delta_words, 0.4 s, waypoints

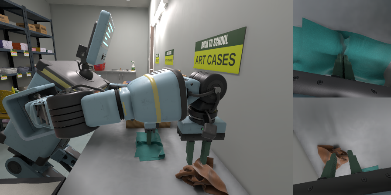R 143 265 373, 0 100 5, -100 1 -7, 29. L 17 380 668, 0 100 1, -7 -1 100, 2. Base. Camera 398, 0 23 97, 100 -2 0

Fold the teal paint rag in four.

L down 4 tipaway 0 close 2 B500500500
